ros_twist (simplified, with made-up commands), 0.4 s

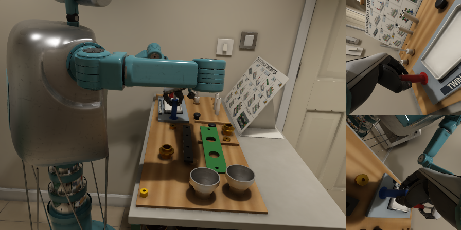R 469 -10 98, 37 30 -88, -64 77 -1, 18, tips 15 29 124, 21 63 126, 4 62 126. L 588 210 98, 19 42 -89, -91 42 0, 17, tips 16 -29 124, 21 -62 125, 3 -60 126. Base. Camera -124 -943 532, 49 77 -41, 86 -51 7

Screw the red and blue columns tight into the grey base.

right_twist: {linear: {x: 0.001, y: 0.003, z: 0.001}, angular: {x: 0.02, y: -0.01, z: -0.68}}
right_gripper: {position: 0.003}
right_thumb: {thumb_x: 0.000, thumb_y: 0.000, thumb_z: 0.000}
right_index: {index_x: 0.000, index_y: 0.000, index_z: 0.000}
right_middle: {middle_x: 0.000, middle_y: 0.000, middle_z: 0.000}
left_twist: {linear: {x: -0.007, y: 0.005, z: 0.000}, angular: {x: -0.01, y: 0.01, z: -2.19}}
left_gripper: {position: 0.003}
left_thumb: {thumb_x: 0.000, thumb_y: 0.000, thumb_z: 0.000}
left_index: {index_x: 0.000, index_y: 0.000, index_z: 0.000}
left_middle: {middle_x: 0.000, middle_y: 0.000, middle_z: 0.000}
cmd_vel: {linear: {x: 0.000, y: 0.000}, angular: {z: 0.000}}
